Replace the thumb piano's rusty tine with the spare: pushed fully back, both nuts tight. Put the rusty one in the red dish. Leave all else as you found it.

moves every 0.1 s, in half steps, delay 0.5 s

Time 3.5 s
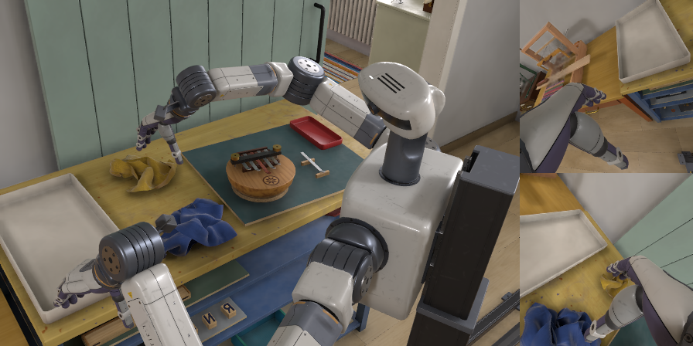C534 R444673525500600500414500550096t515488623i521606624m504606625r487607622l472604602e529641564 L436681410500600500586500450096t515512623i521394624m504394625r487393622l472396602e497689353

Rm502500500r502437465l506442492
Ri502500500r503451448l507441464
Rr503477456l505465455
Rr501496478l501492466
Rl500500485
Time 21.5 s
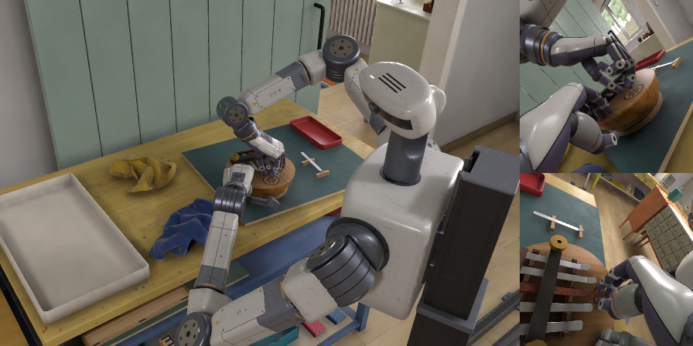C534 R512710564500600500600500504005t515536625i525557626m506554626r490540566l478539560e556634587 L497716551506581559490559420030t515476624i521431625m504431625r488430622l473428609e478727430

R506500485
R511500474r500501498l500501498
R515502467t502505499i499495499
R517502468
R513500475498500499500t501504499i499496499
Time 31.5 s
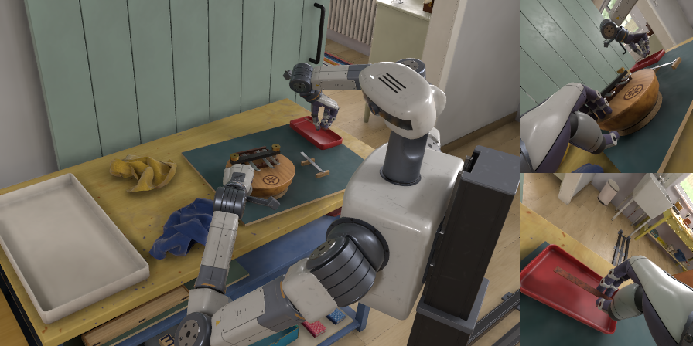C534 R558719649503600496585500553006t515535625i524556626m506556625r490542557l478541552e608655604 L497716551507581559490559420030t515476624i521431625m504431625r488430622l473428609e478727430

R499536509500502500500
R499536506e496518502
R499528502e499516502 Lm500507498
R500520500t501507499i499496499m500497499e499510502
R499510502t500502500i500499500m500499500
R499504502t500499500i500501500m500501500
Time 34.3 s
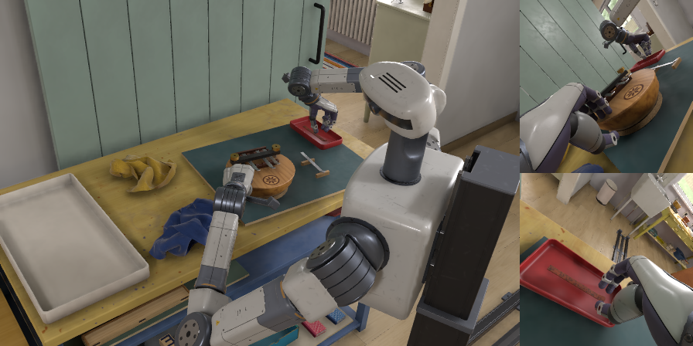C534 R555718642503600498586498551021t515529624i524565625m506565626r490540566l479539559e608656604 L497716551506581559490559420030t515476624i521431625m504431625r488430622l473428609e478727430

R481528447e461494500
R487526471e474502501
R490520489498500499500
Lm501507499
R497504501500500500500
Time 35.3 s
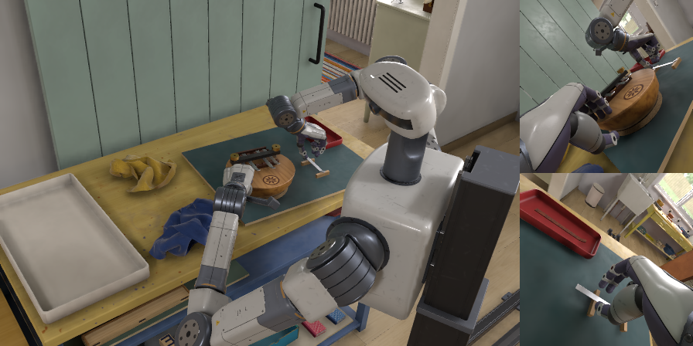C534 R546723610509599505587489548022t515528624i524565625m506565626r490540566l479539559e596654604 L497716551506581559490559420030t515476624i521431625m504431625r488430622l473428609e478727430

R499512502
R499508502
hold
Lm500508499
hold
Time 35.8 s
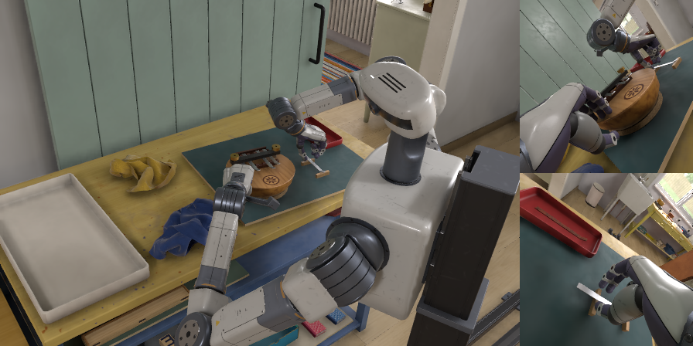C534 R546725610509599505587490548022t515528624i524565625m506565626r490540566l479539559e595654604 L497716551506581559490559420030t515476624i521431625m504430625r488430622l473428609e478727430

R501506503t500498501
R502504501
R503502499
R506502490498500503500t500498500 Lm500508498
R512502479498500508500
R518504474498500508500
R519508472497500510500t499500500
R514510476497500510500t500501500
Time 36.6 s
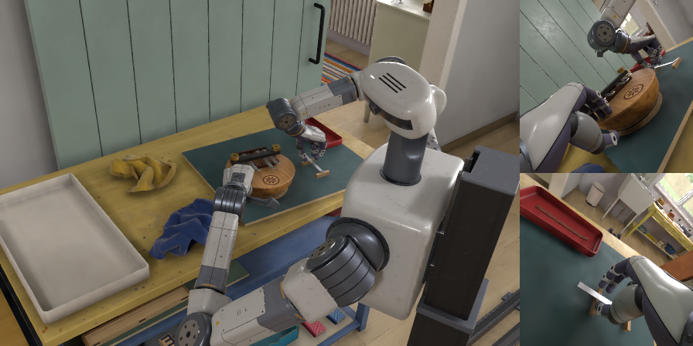C534 R546725610509599505587490548022t515529625i524565625m506565626r490540566l479539559e596655604 L497716551506581559490559420030t515476624i521431625m504430625r488430622l473428609e478727430

R511510481498500508500m500499500
R506510490t500506499i499498500m500497499r500500499
R500510496t500503500i500497500m500498500r499500500
Rt500505499i500499500m500498499r500500499
Rt500499500m501500500r500500501
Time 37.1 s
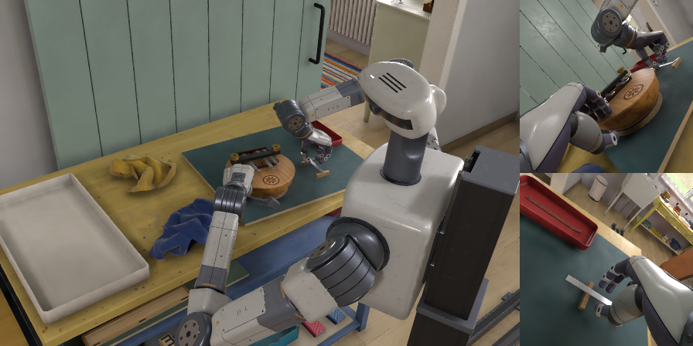C534 R550726604501600503588498548023t515527625i524565625m506565626r490540566l479539559e603657604 L497716551507581559490559420030t515476624i521431625m504431625r488430622l473428609e478727430

Rt500499500i500499500
Ri500499500
R499502502t500503500i500496500m500496500
Rt500504500i500496500
Rt500504500i500496500m499495500r500500499
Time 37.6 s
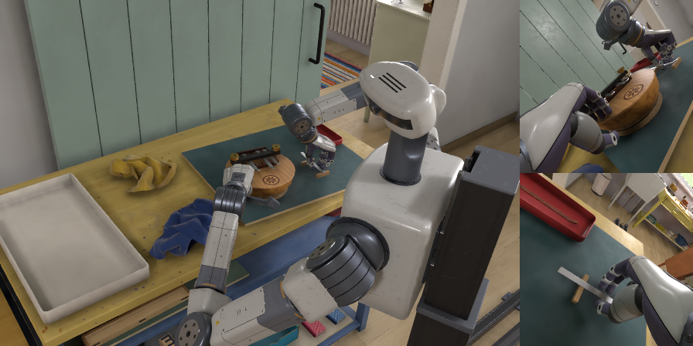C534 R551728601498600503588500548017t515531624i524564625m506563625r490540566l478539559e604657604 L497716551507581559490559420030t515476624i521431625m504431625r488430622l473428609e478727430

Rt500504500i500495500m500495500 Lm500508499
Rt500504500i500496500m500495500
Rt500499500i500495500m500501500
Rt500503499i499499499m500499499
Rt501507498i499498499m499498499r500500498l500500498
Rm500497499r500500497 Lm501507499
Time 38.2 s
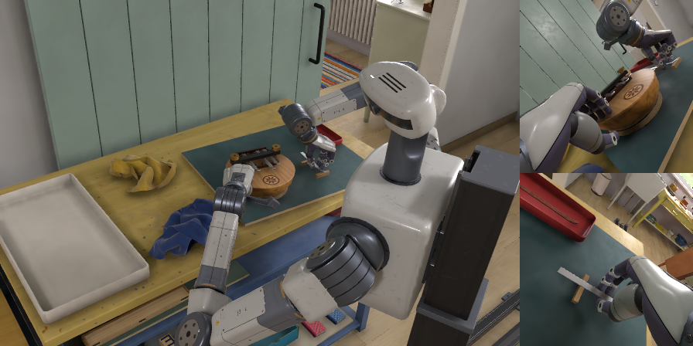C534 R551728602498600503588500548009t515534624i524558625m506558625r490540566l478539559e604657604 L497716551507581559490559420030t515476624i521431625m504431625r488430622l473428609e478727430

Rm500497499l501500497
Ri500497499r500500497
Rr500500497l501501498
Rl500500498
R499498502 Lm500507498
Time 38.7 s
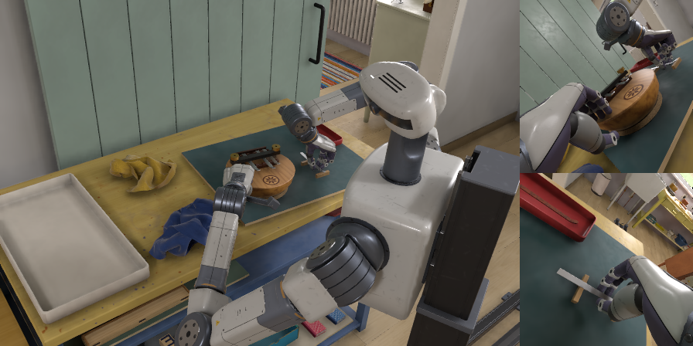C534 R551728602498600503588500548007t515535624i524557625m506557625r490540564l478539558e604657604 L497716551507581559490559420030t515476624i521431625m504431625r488430622l473428609e478727430

R499488502t500506498r500501498l500501498
R502474501
R504462498
R505456499
R503472499
R500490500
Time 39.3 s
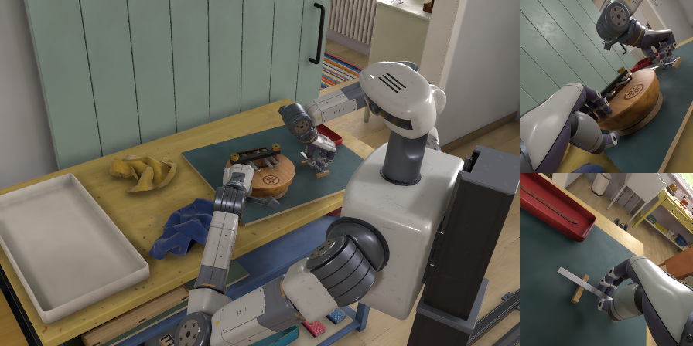C534 R551728602499600503588500548007t515535624i524557625m507557625r490540561l479540555e605657604 L497716551506581559490559420030t515476624i521431625m504431625r488430622l473428609e478727430

hold
R499502502
hold
Lm500508499
R501494498e499488497
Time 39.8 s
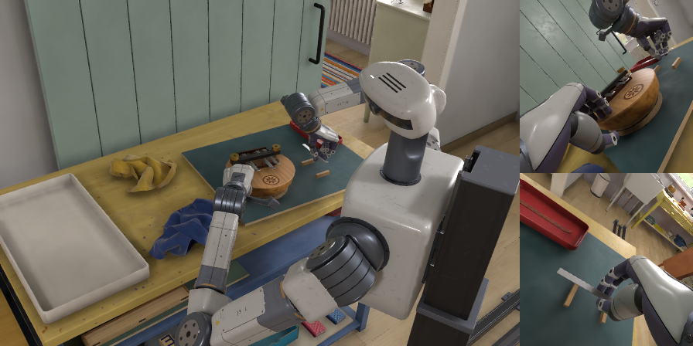C534 R552719601498600503588500548007t515535624i524557625m507557625r490541559l479541553e608656604 L497716551506581559490559420030t515476624i521431625m504430625r488430622l473428609e478727430

R503482495498502499500e500478496
R507462488497502498500e507464492
R512442477495502497500e508444486
R503436464493502496500e491436483
R482442452491502495500e469440486
R459458440491502495500e438444487
R440470429493504496500e412448483
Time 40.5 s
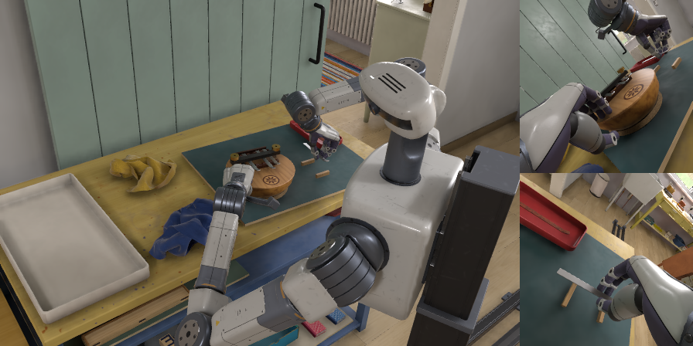C534 R553716600499600502588500547007t515535624i524557625m507557625r490541559l479541553e608651603 L497716551507581559490559420030t515476624i521431625m504431625r488430622l473428609e478727430

R429478423493504496500e401452478
R425482423493502496500e400458473
R423486426491502495500e400468469
R419490433490502497500e404480466 Lm500507499
R416498445492502498500i499497499m499496498r500501499e408490466
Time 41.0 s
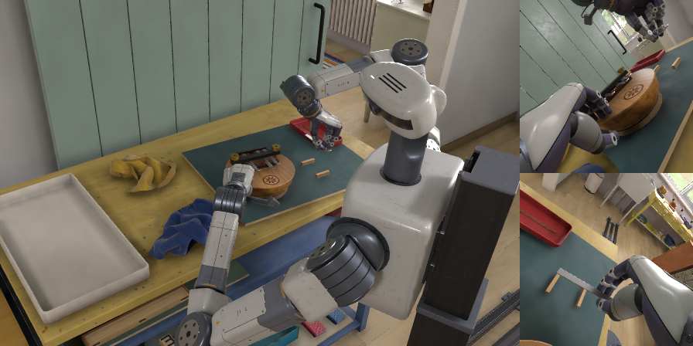C534 R548702587502600496589500546007t515535624i524557625m507557625r490541559l479541553e597635599 L497716551506581559490559420030t515476624i521431625m504431625r488430622l473428609e478727430

R416510457492502498500e413500467
R425520469494502499500
R442524480496502500500
R461522488
R480518495 Lm501507498
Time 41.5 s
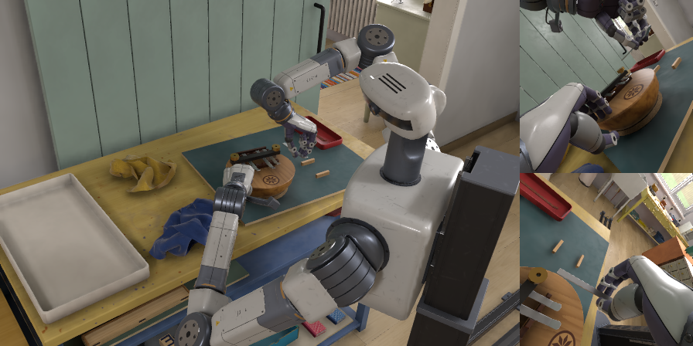C534 R526697566506599489590499543007t515535624i524557625m507557625r490541559l479541553e570627590 L497716551506581559490559420030t515476624i521431625m504431625r488430622l473428609e478727430

R491512499
R496506502
hold
hold
R502506501
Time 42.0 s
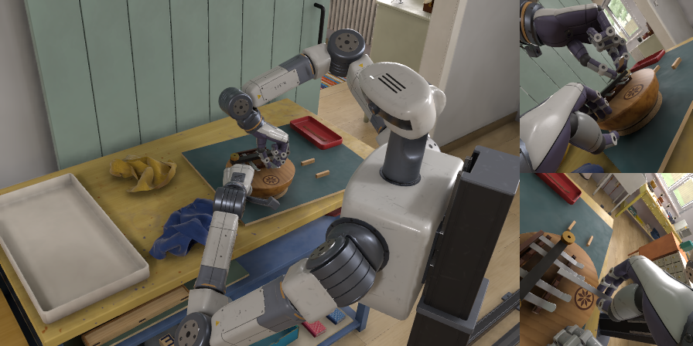C534 R513702560508599486591499542007t515535624i524557625m506557625r490542558l479541553e556630585 L497716551507581559490559420030t515476624i521431625m504431625r488430622l473428609e478727430

R503512502500498500500 Lm500508499
R506518506
R506520506
R507518504
R503512502
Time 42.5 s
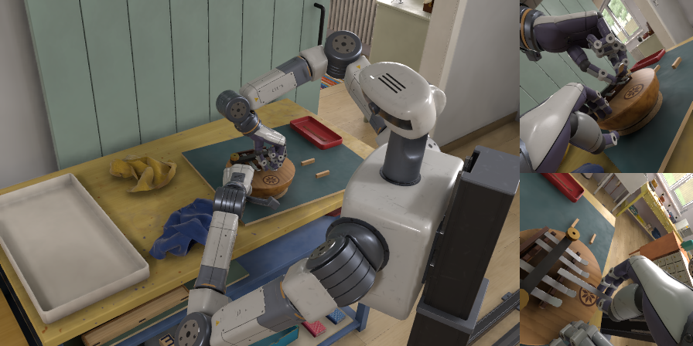C534 R512703560507599486591500542007t515535624i524557625m506557625r490542558l479541553e556631585 L497716551506581559490559420030t515476624i521431625m504430625r488430622l473428609e478727430

R501506503
hold
hold
hold
R496502507 Lm500508498
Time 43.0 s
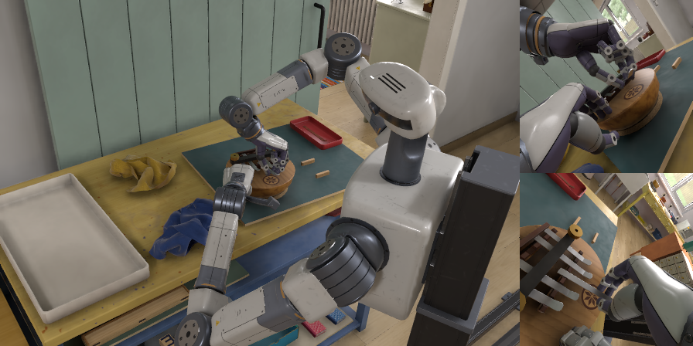C534 R514708561507599486590499543007t515535624i524557625m506557625r490542558l479541553e556633586 L497716551506581559490559420030t515476624i521431625m504431625r488430622l473428609e478727430

R492504514500502500500
R491510515507502504500
R490514513515502506500
R495514504522502511500
R498514499523500512500t500504499i500498499m500498499 Lm500507499
R501510498516500507500t500501500i500499500m500499500
Rt500499500i500501500m500501500
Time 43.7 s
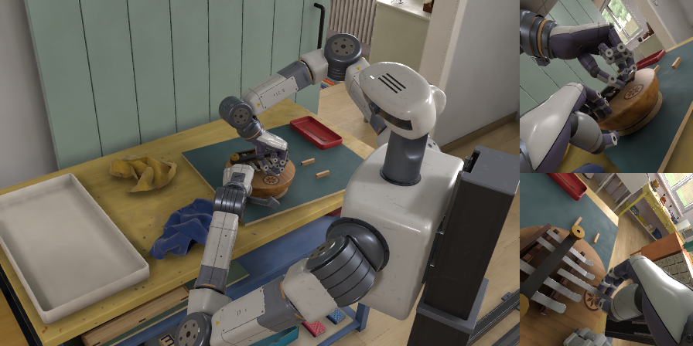C534 R513708563507599487591500542007t515535624i524557625m506557625r490542558l479541553e556633587 L497716551506581559490559420030t515476624i521431625m504431625r488430622l473428609e478727430

Rt500497500i500503500m500503500
Rt500495500i500505500m500505500
Rt500495500i500506500m500506500r500500502l500499502
Rt500497500l500500503
Rr500497504l500498505
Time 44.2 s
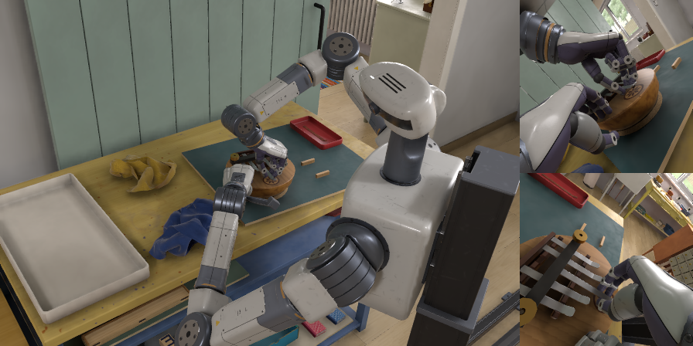C534 R512711564499600503591500541008t515534624i524557625m506557625r490542558l479541553e554632585 L497716551507581559490559420030t515476624i521431625m504430625r488430622l473428609e478727430

Rr500498504
hold
Rr500500502l500500502
Rr500500502
R498500499 Lm500508499
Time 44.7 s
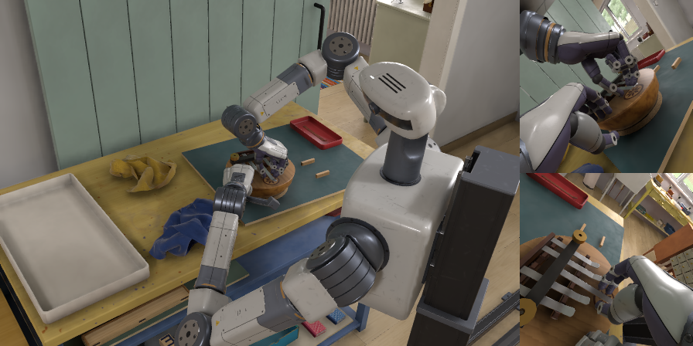C534 R512711564499600503591500541020t515529624i524563625m506564625r490542560l478541555e554632585 L497716551507581559490559420030t515476624i521431625m504430625r488430622l473428609e478727430

R502498492498504499500
R507496481498510499500r500501501e500490493
R510494471498522499500
R513492466497532498500i500501500m500501500
R510496471496544500500
R507502481497548501500 Lm501508498
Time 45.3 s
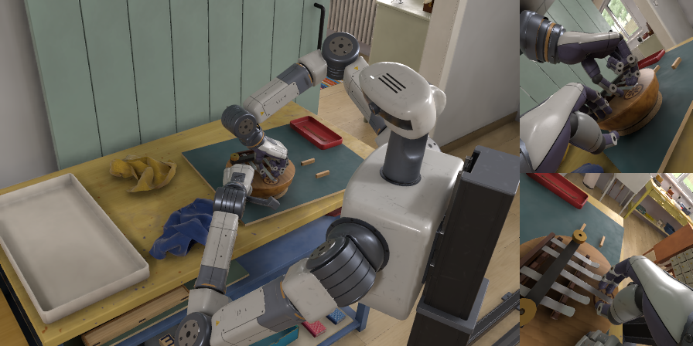C534 R512711563499600503591500541020t515529624i524564625m506564625r490540565l478539560e554632585 L497716551507581559490559420030t515476624i521431625m504431625r488430622l473428609e478727430

R502504492498532499500
R501502498
hold
hold
R497502501t500505500i500495500m500495500
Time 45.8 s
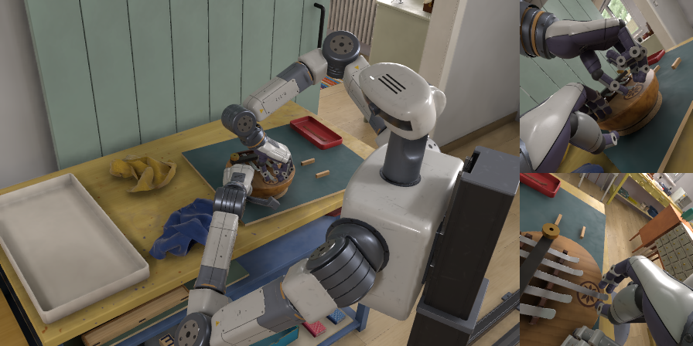C534 R515710555500600501600500509021t515529624i524565625m506565625r490540566l478539560e555631584 L497716551507581559490559420030t515476624i521431625m504431626r488430622l473428609e478727430

R496502500
Rt500505500i500495500
R496500502t500504500i500495500m500495500
R496500507t500504500i500495500m500495500
R495502513t500504500i500495500m500495500
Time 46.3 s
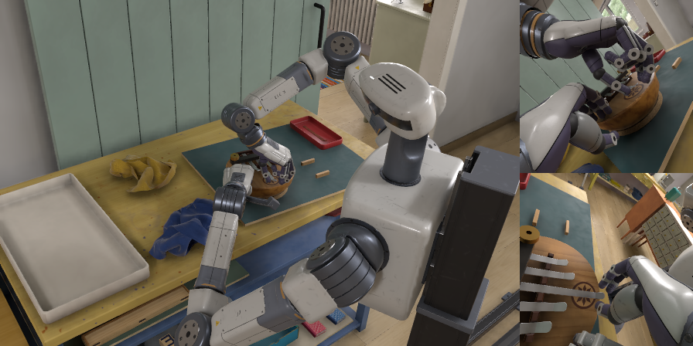C534 R516710555500600500600500504020t515530624i524564625m506564625r490540566l478539560e555631585 L497716551506581559490559420030t515476624i521431625m504431625r488430622l473428609e478727430

R493502519t500504500i500494500m500495500
R493502524t500501499i500499499m500499499
R494504522t501504499i499499499m500498499r500500498l501500499
R494504518t501504498r500500497l501500498
R494502510l501500497 Lm500507498
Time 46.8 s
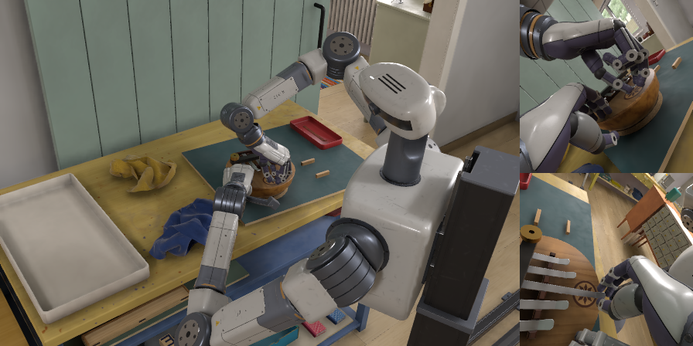C534 R515710556500600500600500504006t515536625i524556626m506557626r490540566l478539560e555632585 L497716551506581559490559420030t515476624i521431625m504431625r488430622l473428609e478727430

Rr500500498
hold
hold
R500502504 Lm500508499
R500502507
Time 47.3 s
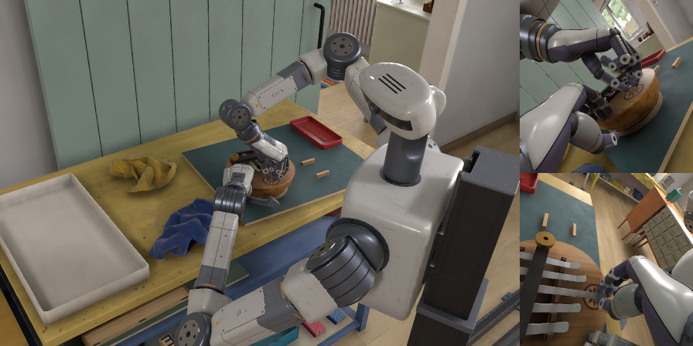C534 R514710560500600500600500504004t515537624i524556625m506556626r490540564l479539558e556632586 L497716551506581559490559420030t515476624i521431625m504431625r488430622l473428609e478727430

R499504509
R499504509m500498499r499501499l500501499
hold
R497502505
R496502507
R496502507
R497502505
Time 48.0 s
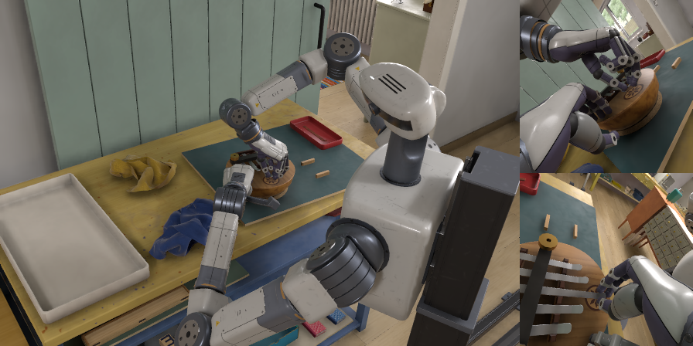C534 R514710561500600500600500504004t515537624i524556625m506556626r490540563l479539557e556633586 L497716551506581559490559420030t515476624i521431625m504430625r488430622l473428609e478727430

hold
hold
R495504509
R492504514
R491502515
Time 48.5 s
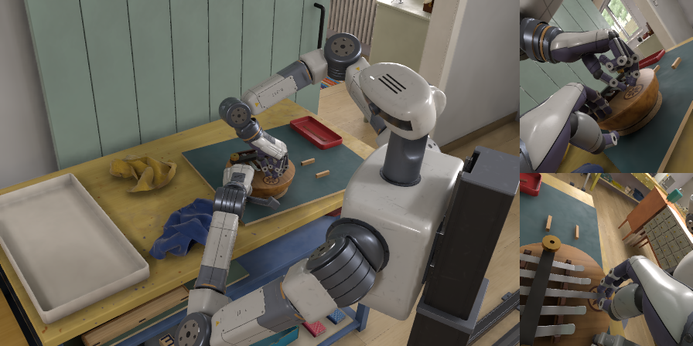C534 R513710562500600500600500504004t515537624i524556625m506556625r490541562l479540556e556633586 L497716551506581559490559420030t515476624i521431625m504430625r488430622l473428609e478727430

R491502515
hold
Lm500509498
hold
hold
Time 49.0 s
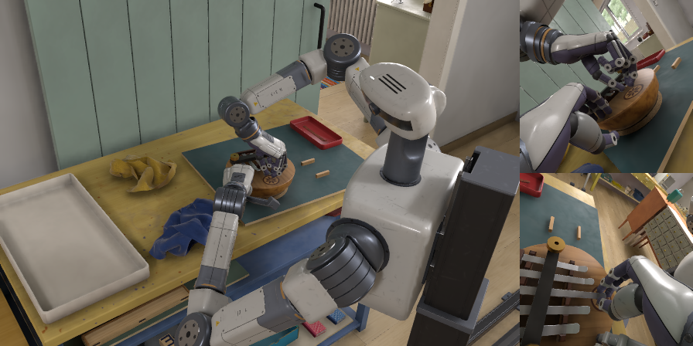C534 R512710564500600500600500504004t515537624i524556625m506556625r490541562l479540556e556633586 L497716551506581559490559420030t515476624i521431625m504430625r488430622l473428609e478727430

Rt500501500i500499500m500498499 Lm501509498
Rt501500500i501500500m500499500
Rt500498500i500502500m500502500
Rt500496500i500505500m500505500
Rt500492500i499509500m500508500r500500501l500500501
Rm500508499r500500502l500500502
Rt500496501m500504500r500499503l500499503
Rr500499503
Rm500499500r500500502
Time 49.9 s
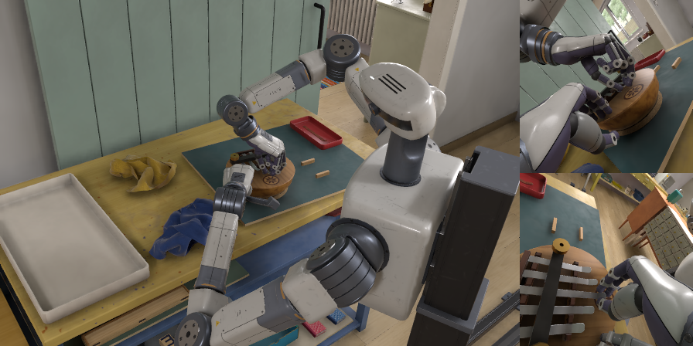C534 R512710565500600500600500504008t515535624i524557625m506559626r490541562l479540556e556634587 L497716551506581559490559420030t515476624i521431625m504430625r488430622l473428609e478727430

Rr500500501
Rr500500501l501500501
hold
R499496502
R499486502e503486495
R498474503500498500500
R498462503500492500500
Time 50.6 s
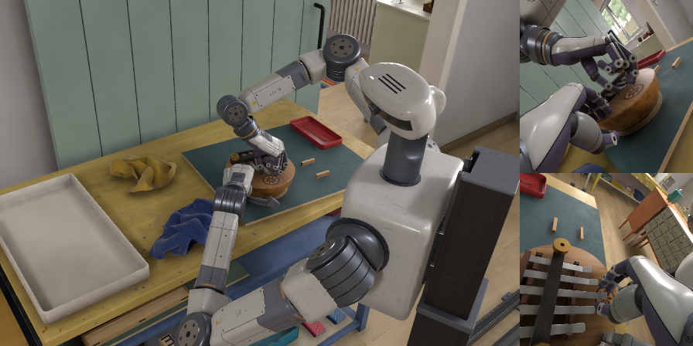C534 R512710565500600500600500504021t515529625i523565625m506565625r490540566l479539559e556634587 L497716551506581559490559420030t515476624i521431625m504431625r488430622l473428609e478727430

R500462507500476500500t500493500i500507500m500507500
R502470515500452500500
R505482524500430500500 Lm500508498
R506488529500416500500e528486507
R505494531500408500500e538486511
R505494531500406500500e550492518
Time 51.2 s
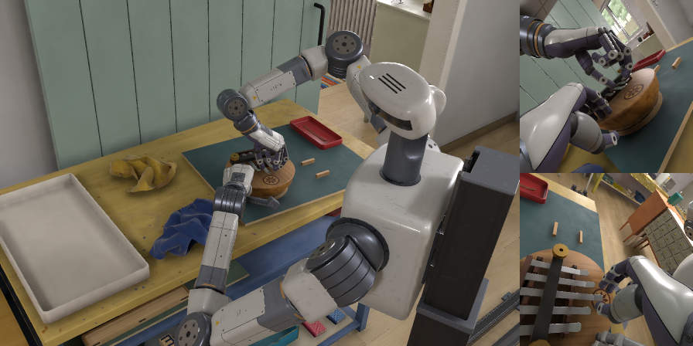C534 R512703566500600500600500509021t515529625i523565625m506565625r490540566l479539560e558629585 L497716551506581559490559420030t515476624i521431625m504431625r488430622l473428609e478727430

R505494531500406500500e562498525
R505496531500406500500e573504530
R507500532500408500500e585516534
R507502532500406500500e598528535 Lm500508499
R505504531502406501500
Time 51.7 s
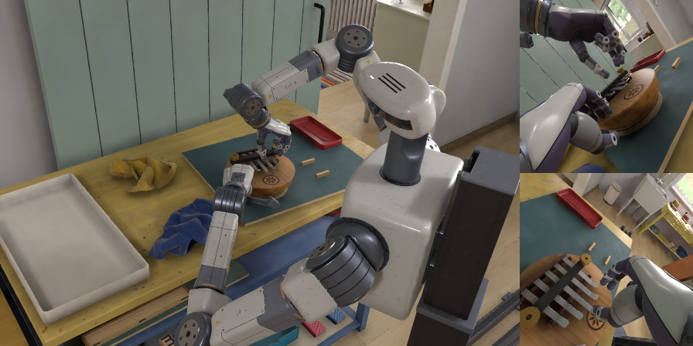C534 R513699573500600500562500578035t514522625i523572625m506572625r490540566l479539560e567627588 L497716551507581559490559420030t515476624i521431625m504430625r488430622l473428609e478727430

R506506529502406501500
R505508531500406500500e616588532
R507510532500406500500
R507510535500408500500
R505508531500412500500
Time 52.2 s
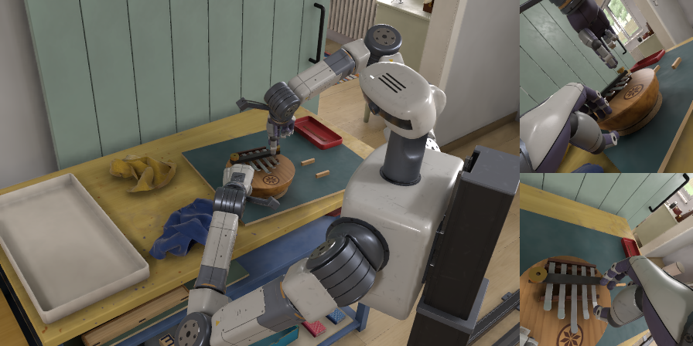C534 R515698580500600499487501599035t514522625i523572625m506572625r490540566l479539560e591632597 L497716551507581559490559420030t515476624i521431625m504431625r488430622l473428609e478727430

R504506525500426500500
R502504520499446502500
R500504512499468502500
R499504506
R499502502500496500500
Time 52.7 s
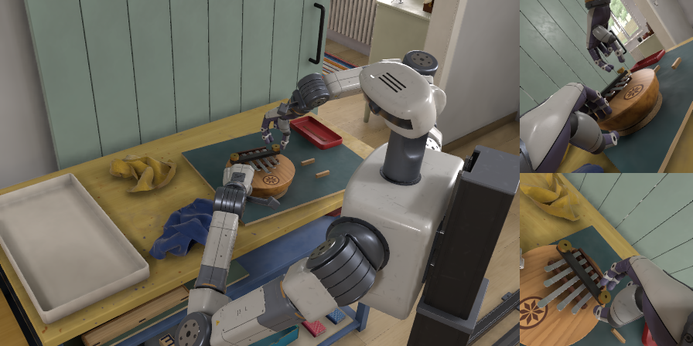C534 R517700588500600500416500555035t514522625i523572625m506572625r490540566l479539560e619653601 L497716551506581559490559420030t515476624i521431625m504431625r488430622l473428609e478727430

hold
hold
R499510502
R499520502t501508500i500495500m500495500
R499526502
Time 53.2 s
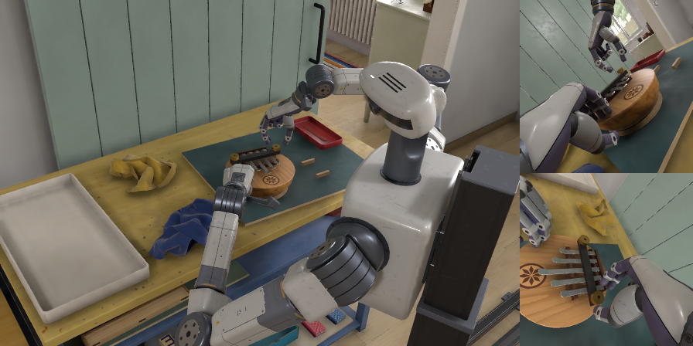C534 R518701592499600500402499522035t514522625i523572625m506572625r490540566l479539560e623658600 L497716551507581559490559420030t515476624i521431625m504431625r488430622l473428609e478727430

R499524502t500508499i500495500m500495500
R499514502i500494500m500495500
R499506502t500500499m500495500 Lm501508498
Rt501510497i500495498m500496498r500500499l500500499
Rt503526491i499489496m500490495r500500497l500500497
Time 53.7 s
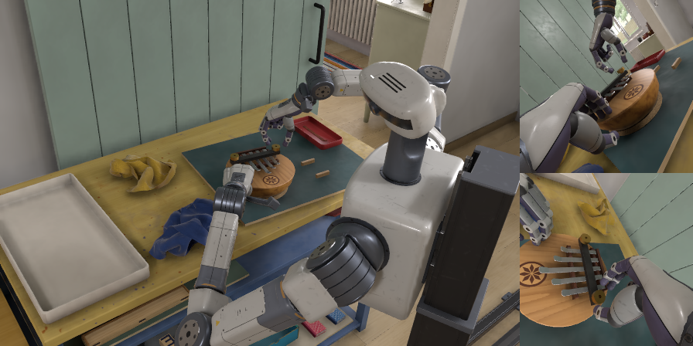C534 R518703592499600500402499522030t515525625i523570626m506570625r490540566l479539560e623658601 L497716551507581559490559420030t515476624i521431625m504431625r488430622l473428609e478727430

R500504500t504537484i498484494m499485493
R500502500500506500500t504535484m499485493r500500497
R497502501501538498500i497483494r500500497l501501497 Lm500507498
R496502502499572497500t503529487i497485495m500485494e466490510
R496502502500592500500t502524490i497487495m501488495r500500497
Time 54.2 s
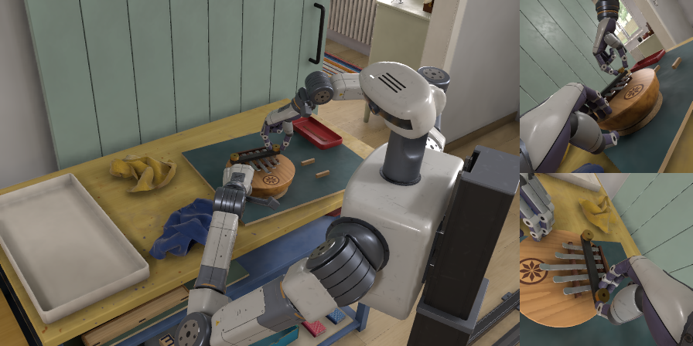C534 R518706592499600500402500522019t516531624i524564625m506564625r490540565l479539559e623659601 L497716551506581559490559420030t515476624i521431625m504431625r488430622l473428609e478727430

R498504503500600500500t502523491i497487496r500501497l500500498 Lm500508498
R498502503500606500500t502521492i498489496m501490496l500500498e403448507
R498502503500606500500t502519493i498489497m500491497r500501497l500500498
R498504503501606498500t501518494i498490497m500492497l500501498e388448492
R500504504499606497500r500501498
